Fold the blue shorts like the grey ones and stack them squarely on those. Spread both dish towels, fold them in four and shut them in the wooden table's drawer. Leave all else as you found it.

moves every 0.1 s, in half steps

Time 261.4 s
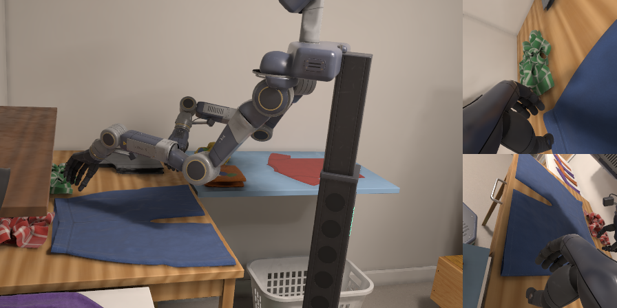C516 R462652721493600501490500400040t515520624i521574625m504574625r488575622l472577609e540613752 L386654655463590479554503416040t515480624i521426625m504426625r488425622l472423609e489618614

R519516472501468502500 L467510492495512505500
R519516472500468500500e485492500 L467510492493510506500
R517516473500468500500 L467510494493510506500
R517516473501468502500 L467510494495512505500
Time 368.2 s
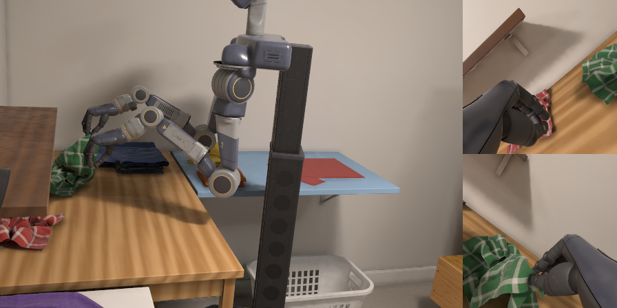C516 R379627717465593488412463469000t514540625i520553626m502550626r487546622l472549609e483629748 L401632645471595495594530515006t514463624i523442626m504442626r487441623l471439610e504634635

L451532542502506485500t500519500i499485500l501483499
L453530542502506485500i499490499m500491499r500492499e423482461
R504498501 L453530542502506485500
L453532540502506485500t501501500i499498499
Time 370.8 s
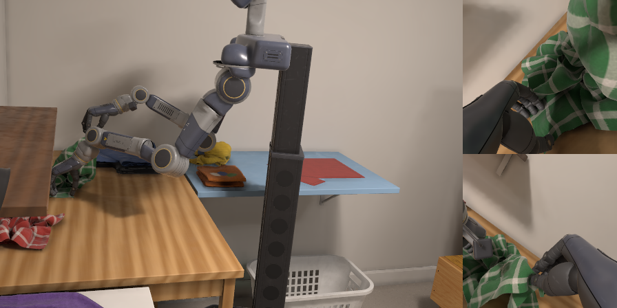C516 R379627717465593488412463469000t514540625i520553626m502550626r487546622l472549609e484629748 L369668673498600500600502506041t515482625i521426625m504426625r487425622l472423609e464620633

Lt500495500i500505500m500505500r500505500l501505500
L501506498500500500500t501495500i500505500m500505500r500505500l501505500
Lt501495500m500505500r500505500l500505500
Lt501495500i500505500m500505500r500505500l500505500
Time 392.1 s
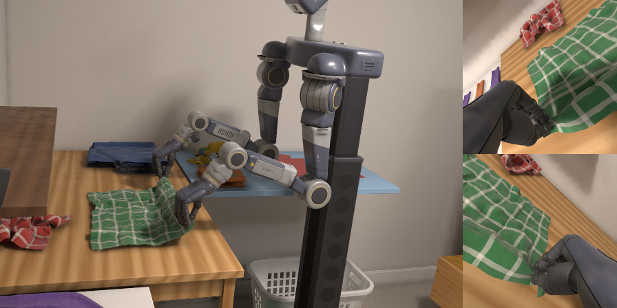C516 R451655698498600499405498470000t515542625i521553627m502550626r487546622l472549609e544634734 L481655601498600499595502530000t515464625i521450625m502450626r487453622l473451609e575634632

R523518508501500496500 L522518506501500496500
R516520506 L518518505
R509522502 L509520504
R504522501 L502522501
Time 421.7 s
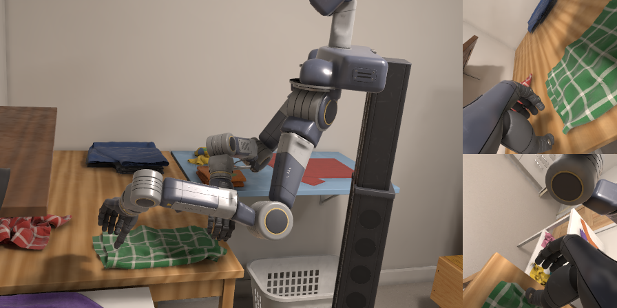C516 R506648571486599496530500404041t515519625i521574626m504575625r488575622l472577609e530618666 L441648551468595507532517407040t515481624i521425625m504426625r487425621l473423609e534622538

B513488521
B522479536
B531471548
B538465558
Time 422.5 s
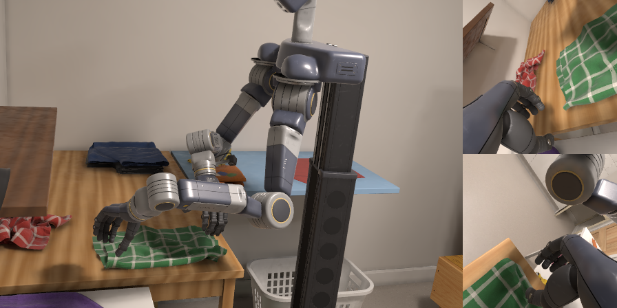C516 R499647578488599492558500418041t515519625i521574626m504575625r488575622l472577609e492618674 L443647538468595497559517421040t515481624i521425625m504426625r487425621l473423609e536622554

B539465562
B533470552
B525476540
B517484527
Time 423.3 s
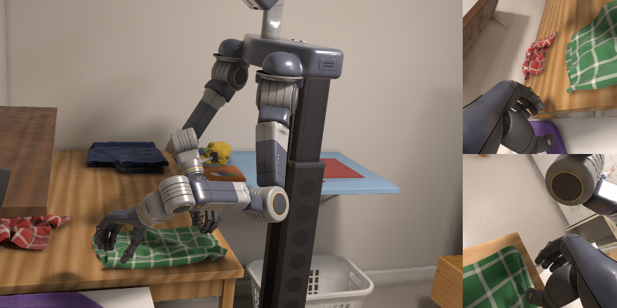C516 R493648580490599490572500430041t515519625i521574626m504575625r488575622l472577609e469618673 L446647530469595491573518434040t515481624i521425625m504426625r487425621l473423609e534622564

hold
hold
hold
hold
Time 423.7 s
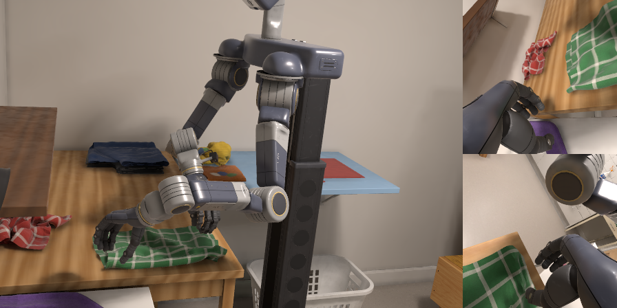C516 R493648580490599490572500430041t515519625i521574626m504575625r488575622l472577609e469618674 L446648531469595491573517434040t515481624i521425625m504426625r487425621l473423609e534622564

hold
R479498516499514498500 L495498512502494499500
R455498533499528496500 L487496520504488499500
R446498539497532495500 L482496526503488497500
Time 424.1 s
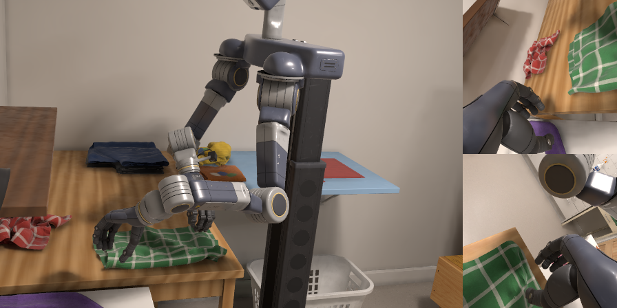C516 R489648583491599491564499423041t515519625i521574626m504575625r488575622l472577609e470621678 L445647532470595491576518438040t515481624i521425625m504426625r487425621l473423609e534623565

R448498539497532495500 L485496527503488497500
R450498536499534496500 L486496525504488499500
R451498534499534496500 L487498520504488499500
R451498534499532496500 L485498521503486497500
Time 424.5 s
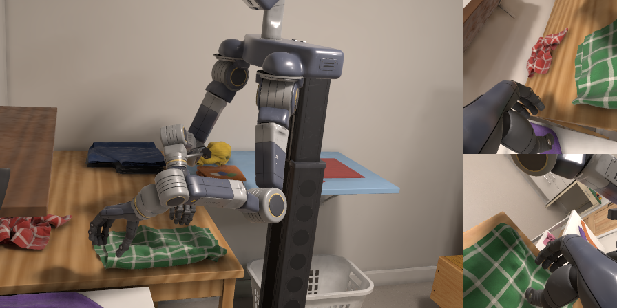C516 R477647591492599491542495409041t515519625i521574626m504575625r488575622l472577609e474626688 L441647537472596491582518445040t515481624i521425625m504426625r487425621l473423609e533625568

R450498536499532496500 L485498523505486497500
R448498537499532496500 L486496525506488498500
R448498537499532496500 L486496525504488499500
R450498536499532496500 L483496523504488499500
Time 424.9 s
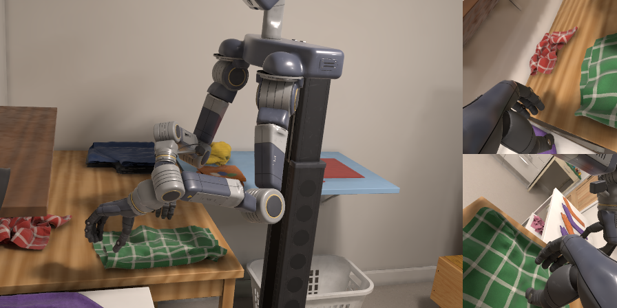C516 R465647598494599492518493402041t515519625i521574626m504575625r488575622l472577609e479629695 L438647542475597492587519455040t515481624i521425625m504426625r487425621l473423609e532626571

R450498536499532496500 L485498523503488497500
R452498536499532496500 L485498523503486497500
R450498536499532496500 L485498523504486499500
R450498536499532496500 L485496523504488499500
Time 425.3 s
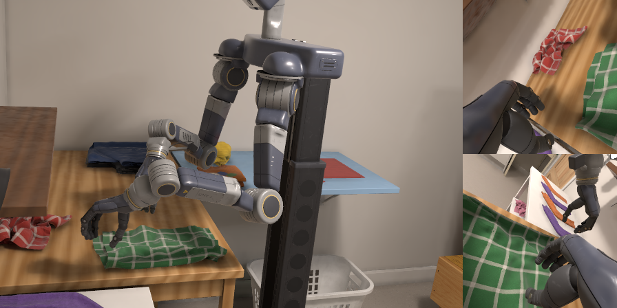C516 R454647606495600492493492401041t515519625i521574626m504575625r488575622l472577609e484631699 L434647546478597493592518465040t515481624i521425625m504426625r487425621l473423609e531627573

R450496536499532496500 L485496523504488499500
R450498536499532496500 L485498523504488499500
R447498535497532497500 L484498525503488497500
R444498532498532499500 L478498527503486497500
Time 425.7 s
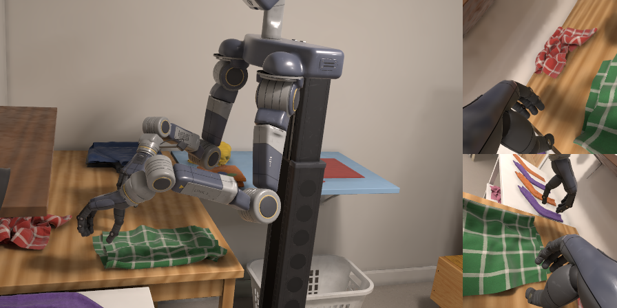C516 R442647614497600492469491406041t515519625i521574626m504575625r488575622l472577609e487632701 L431647551480598494595518474040t515481624i521425625m504426625r487425621l473423609e530628575

R439500529498530501500 L470498527504488499500
R436500525498528501500 L466500528504488499500
R435500526499528502500 L466500528504488499500
R435502526499528502500 L469500529504488499500
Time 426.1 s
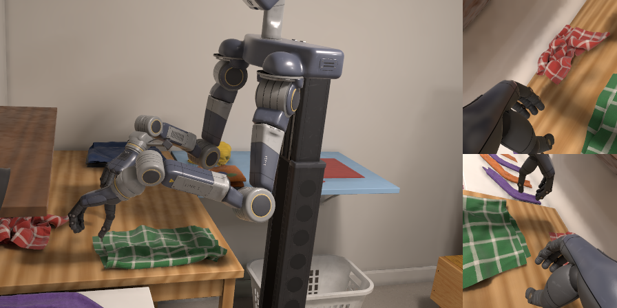C516 R428647619495599491448490415041t515519625i521574626m504575625r488575622l472577609e486632701 L423647557482598495597517484040t515481624i521425625m504426625r487425621l473423609e526627575

R436500525499530502500 L469500529504488499500
R436500525499530502500 L469500529504488499500
R436500525499528502500 L466498528502488499500e477492492
R435500526499528502500 L466498528502488499500e477490492
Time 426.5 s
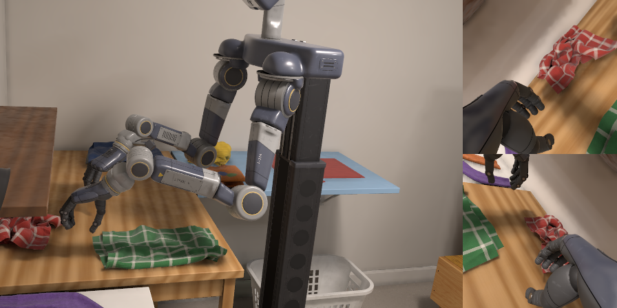C516 R413647625491599492431488429041t515519625i521574626m504575625r488575622l472577609e483631700 L416647563484599496598516493040t515481624i521425625m504426625r487425621l473423609e521626574

R435500528499530502500 L468500527504488499500
R437500527499530502500 L469500529504488499500
R438500525499528502500 L469500529504488499500
R436500525499528502500 L468500527504488499500
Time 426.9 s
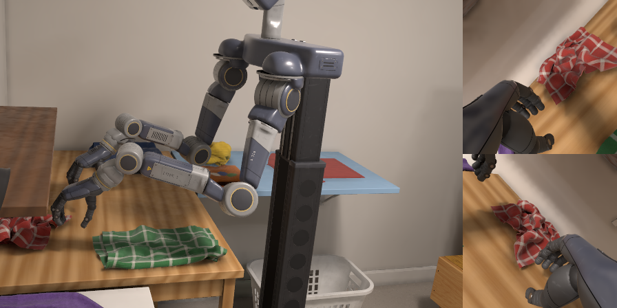C516 R398648631489599493417487446041t515519625i521574626m504575625r488575622l472577609e478629699 L408647569485599498599515503040t515481624i521425625m504426625r487425621l473423609e515624574

R440500524499526502500 L469500525502488499500
R465498516498516501500 L482498517502492499500
R491498505500506500500
hold
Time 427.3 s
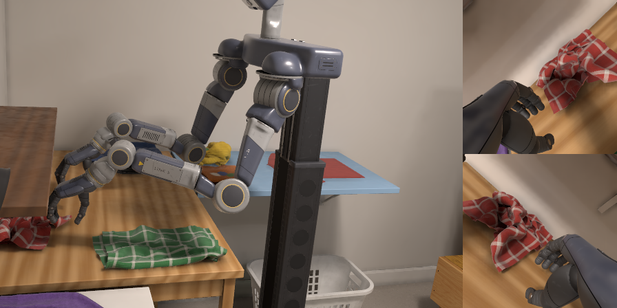C516 R389648634488599494410486458041t515519625i521574626m504575625r488575622l472577609e474627697 L403648573486599499599514509040t515481624i521425625m504426625r487425621l473423609e511623574

hold
hold
hold
R493510481501504498500t500504499i500498500r500498500l500498500 L482512501500510506500
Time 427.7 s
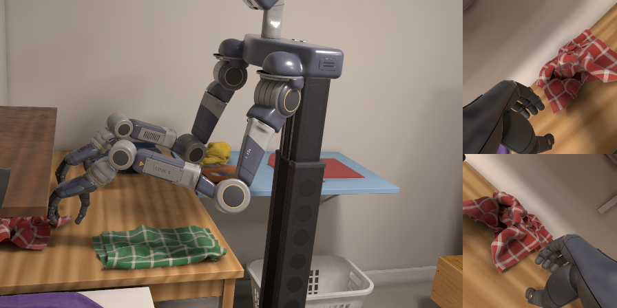C516 R390648634488599494410486458041t515519625i521574626m504575625r488575622l472577609e474627697 L404648573486599499599514509040t515481624i521425625m504426625r487425621l473423609e511623574

R484520463504508493500t500509499i500496500m500498500 L461526502499520511500
R479524454504510491500t500503500i500498500m500499500r500498500 L453530502499524513500
R481526453504512491500t500506499i500497499m500498500 L452528500501526512500
R482524455504512491500t500496500i500501500 L455528502501526512500
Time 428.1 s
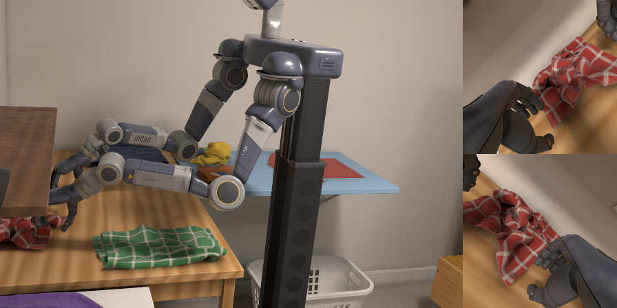C516 R386653624494600498407494464032t515525624i521571625m504573625r488573622l472575609e466623690 L393654573478598502597522492040t515481624i521426625m504426625r487425621l473423609e507620572

R483522459502510491500 L457526503501522512500
R489522476501506496500 L466524503499514504500
R494524493 L474520503498506492500
R494524502 L481518505497502488500
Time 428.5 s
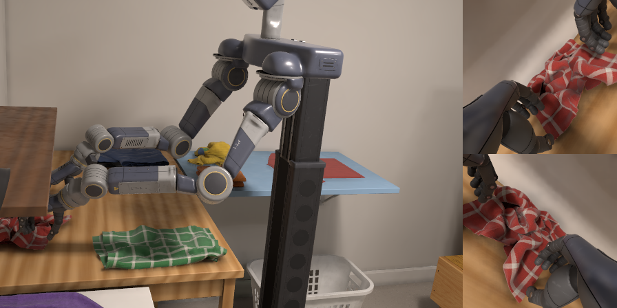C516 R383658618498600500405498469036t515522624i521572625m504572625r488573622l472575609e462618685 L386659573476597505595525481040t515481624i521426625m504426625r487425621l473423609e499614571

R494522502 L481518505497502488500
R494522500 L481518505496504486500
R496522499 L481516505496504486500
R498518501 L488514503497502490500
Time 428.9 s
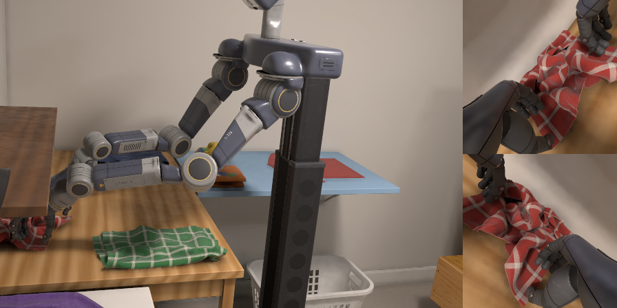C516 R381664618498600499405498469036t515521624i521572625m504572625r488573622l472575609e462618684 L381665574487599503597513478040t515481624i521426625m504426625r487425621l473423609e489606573

R501510502 L497508503498500494500
R502506501 L501506502498500494500
R502506501 L499504502498500494500
R502508501 L499506502498500494500
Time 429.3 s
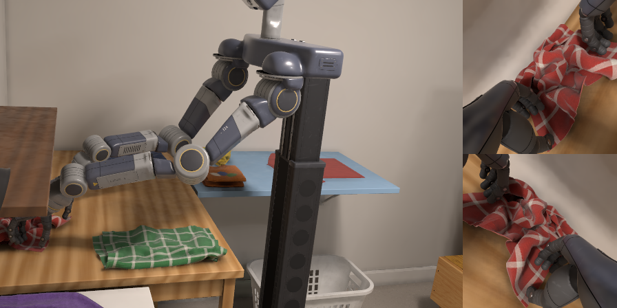C516 R381667618498600499405498469036t515521624i521572625m504572625r488573622l472575609e462618684 L380667574493600502597508478040t515481624i521426625m504426625r487425621l473423609e484603575

R502508501 L499506502498500494500
R502508501 L499508502498498492500
R502508501 L499506502498500494500
L503504503499500496500
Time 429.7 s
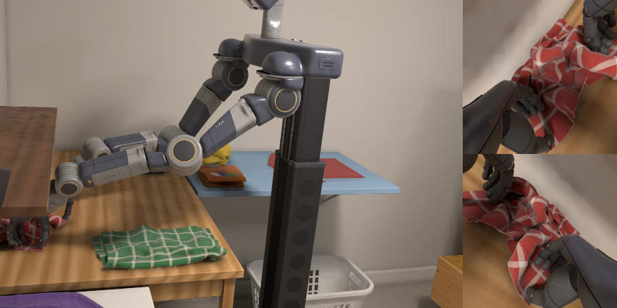C516 R381668618498600499405498469036t515521624i521572625m504572625r488573622l472575609e462618684 L379668574497600501597503478041t515482624i521426625m504426625r487425621l473423609e479598578

hold
Rt500500501
Lt501499500
Rt500503501i500495500m500496500r500495500l500496500 Lt501495500i500503500m500504500r500504500l500503500
Rt500505500l500495500 Lr500505500l500504500
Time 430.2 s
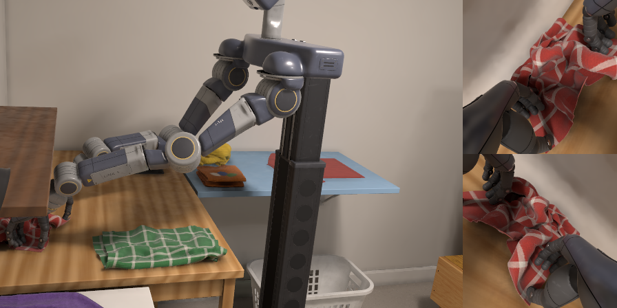C516 R381668618498600499405498469035t514522625i521571626m504571625r488572622l472574609e462618684 L379668574498600500598502478040t515481624i521426625m504426625r487426621l473424609e478597578

Rt501506500i500494500m500495500r500495500l500495500 Lt500495500i500504500m500504500
Rt501507499i500494500m500495500r500495500l500495500 Lt500495500i500503500m500504500r500505500l500504500
Ri500494500m500495500r500495500l500495500 Lt500495500i500503500m500504500r500505500l500504500
Rt500506500i500494500m500495500r500495500l500495500 Lt500495500i500503500m500504500r500505500l500504500
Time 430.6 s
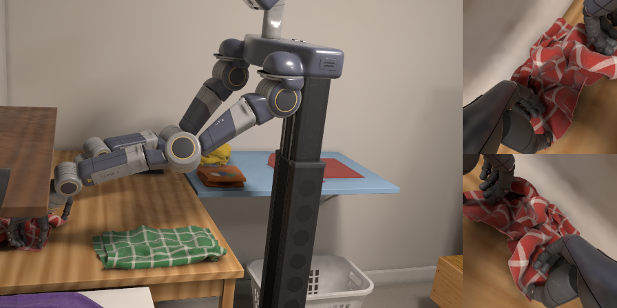C516 R381668618498600499405498469022t515527624i521563626m504565625r488565622l472567609e462618684 L379668574498600500598502478030t514476625i521431625m504432625r487433621l473429609e478597578

Ri500494500m500495500r500495500l500495500 Lt501495500i500503500m500504500r500505500l500505500
Rt500504500i500494500m500495500r500495500l500495500 Lt501495500i500503501m500504501r500505500l500505500
Rt500506500i500494500m500495500r500495500l500495500 Lt501494499i500503500m500504500r500505500l500505500
Rt500506500i500494500m500495500r500495500l500495500 Lt500494500i500504500m500505500r500505500l500506500
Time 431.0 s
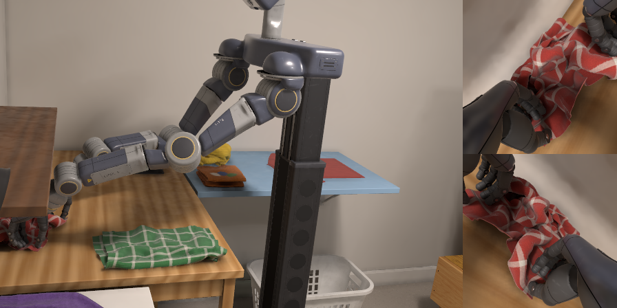C516 R381668618498600499405498469012t515531625i521556626m504559625r488559622l472561609e462618684 L379668574498600500598502478021t515472624i521434626m504437626r487439621l473435610e478597578

Rt500506500i500494500m500495500r500494500l500495500 Li500506500m500506500r500505500l500506500
Rt500507500i500493499m500495500r500494500l501495500 Lt500496500r500505500l500506500
Rt500507499i500494498m500495500r500494500l501495500 Lt500495500i500505500m500505500r500505500l500506500
Rt500507500m500495500r500494500l500495500 Lt500494500i500506500m500506500r500505500l500506500
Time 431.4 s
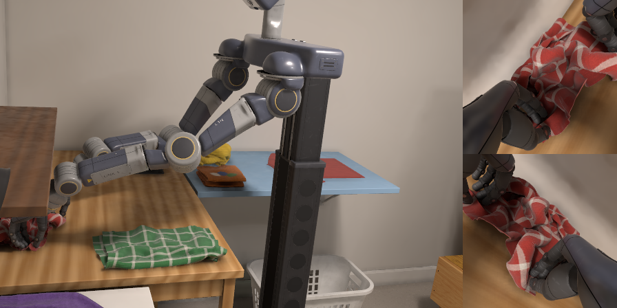C516 R381668618498600499405498469002t515535625i521550625m504554626r488552622l473555609e462618684 L379668574498600500598502478010t515467625i521440626m504443626r487445622l472443610e478597578

Rt500503499m500494499l500495500 Li500506500r500505500l500506500
Rm500493499l500496500 Lt501494500i500506500m500505500r500505500l500506500
Rt501513496m500497498 Lt501494500i500506500m500505500r500505500
Rt502526491i499492497m500495497 Lt501494500i500507499m500506500
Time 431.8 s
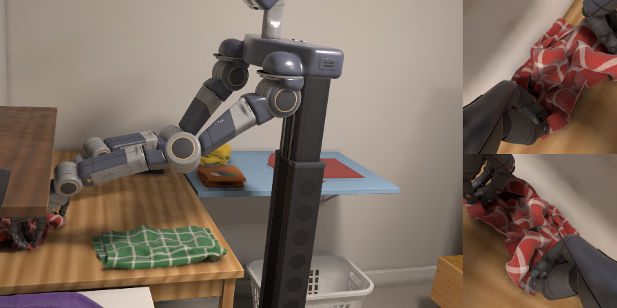C516 R381668618498600499405497469000t515536625i521548624m504550626r488548622l472549609e462618684 L378668574498600501598502478000t515462625i521446626m504448626r487451622l472450610e478597578

Rt504536484i498486494m501493495 Lt501495499m500503499
Rt504536482i498484492m501490495 Lt502482494i499510496m500506497
Lt503469487i499517493m500509495
Rt504534482i497483491m501488494 Lt505460480i498522490m501512493
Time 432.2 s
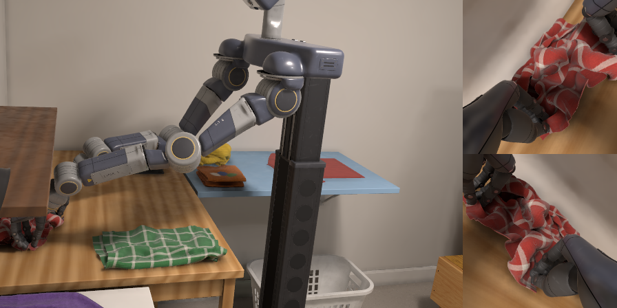C516 R381668618497600499405497469000t515542624i522548625m503552626r488548622l472549609e462618684 L379668574498600501598502478000t514462626i521447626m504449627r487453622l472450610e478597578

Li496521490
hold
Li496522490
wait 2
Lt503462481
hold
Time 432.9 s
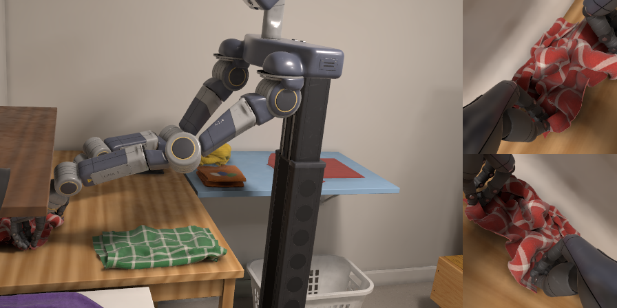C516 R381668617497600499405497469000t514542624i521548625m502552626r488548622l472549609e462618684 L379668574498600501598502478000t516460625i521447626m508449627r487453622l472450610e478597578

hold
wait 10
R505498509501500502500 L509498502499500504500
R508488514499500504500 L516490504501498510500
R510482514497500505500e508512521 L518486505503496512500
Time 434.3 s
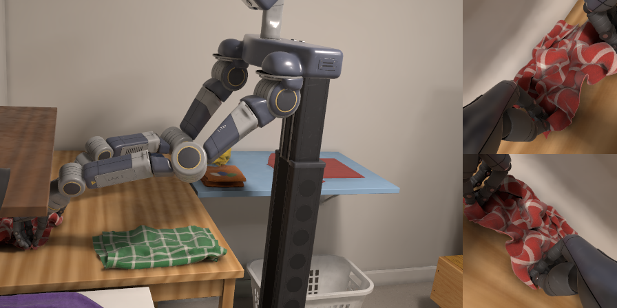C516 R381666619495600498405495469000t514545623i521549625m502553626r488548622l472549609e463619685 L380667574493600501598507479000t517460626i520447626m508449627r487453622l472450610e483602575

R510476514498500507500 L518480504503496512500
R510474514498500507500 L516480504503498512500
R508474514498500507500i497481491 L516480506503498512500e531522485
R512476522498500509500t506529484 L519480509501496512500e536524486
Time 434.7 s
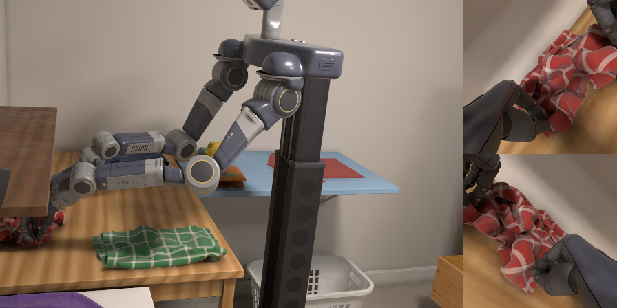C516 R383661622490599497406489469000t513547623i522550626m502552626r488548622l472549609e466622689 L383663575484599503597516482000t517460626i520447626m508449627r487453622l472450610e492609571

R514476529496500509500 L522478513501494512500
R517476533496500509500 L523476515501492512500
R518474535498500509500 L523474517501492512500
R518474535498500507500t506529485m503488494 L523476517501494512500
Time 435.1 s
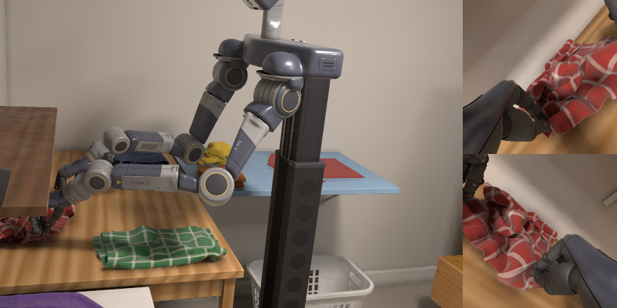C516 R386655629483598494407482469000t513548623i522549625m502552626r488548622l472549609e473627695 L387658578475597502596525487000t517460626i520447626m508449626r487453622l472450610e501616571

R517476533498500507500 L523476515501494512500
R517476533498500509500 L523476515503492512500
R517476533496500509500i496480490 L523476515503492512500
R517476533496500509500t506529484 L523476517501494510500
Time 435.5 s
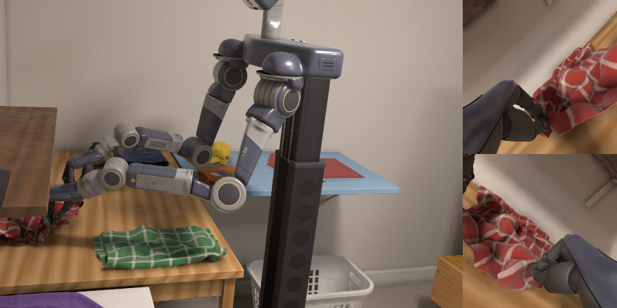C516 R389650636476597492408475470000t514548623i522550625m502552627r488548622l472549609e480630699 L391652581466594502594534493000t517460626i520447626m508449626r487453622l472450610e510622574

R515476531498500507500 L522478513501494510500
R510486520499500504500 L515486508
R504496507 L505496503501498502500
hold
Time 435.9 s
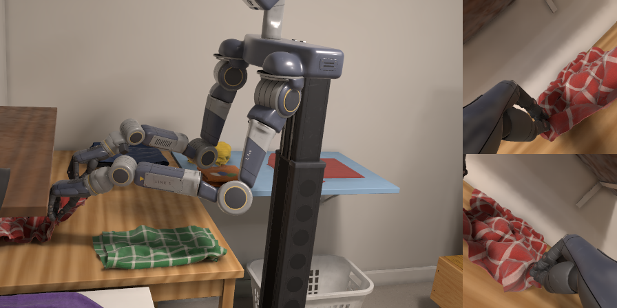C516 R391648639473596491409472470000t514548623i522549625m502552627r488548622l472549609e484631701 L393650583462593502593538496000t517460626i520448626m508449626r487453622l472450610e514625577

L501500502
hold
hold
R504498501
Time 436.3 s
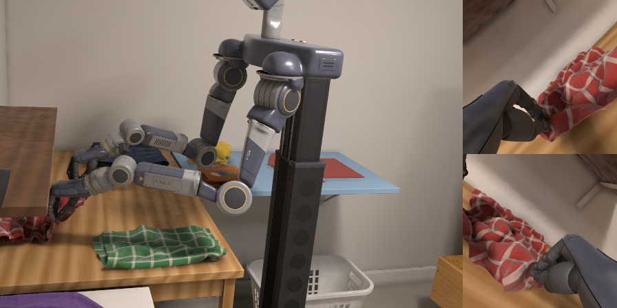C516 R391648639474596491409472470000t514548623i522549625m502552627r488548622l472549609e484631701 L393650583462593502593538496000t517460626i520448626m508449626r487453622l472450610e514625577

L503500503
hold
L502498501
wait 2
B499499500
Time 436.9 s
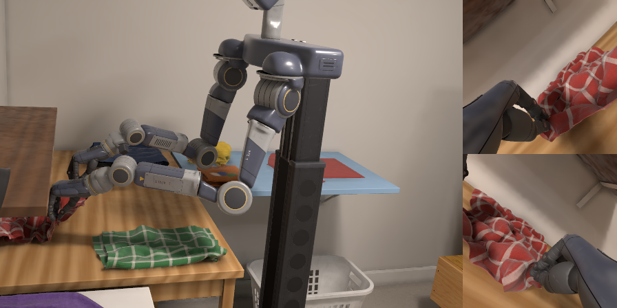C516 R391648639474596491409472470000t514548623i522549625m502552627r488548622l472549609e484631701 L393650583462593502593538496000t517460626i520448626m508449626r487453622l472450610e514625577

B492494499
R502498501 B481486498
B470477497
B462470496
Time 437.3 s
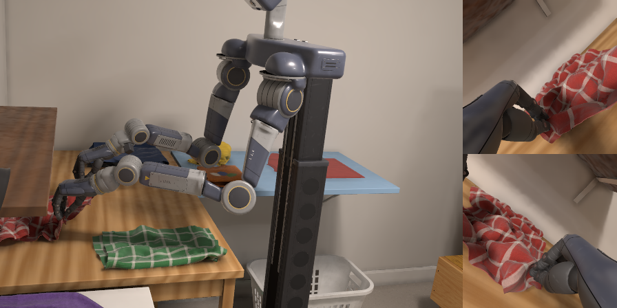C516 R396648647474596492409473470000t514548623i522549625m502552627r488548622l472549609e490632709 L398651590463593503593537495000t517460626i520448626m508449626r487453622l472450610e519625585

B457466495
B454464495
B455465496
B460469496
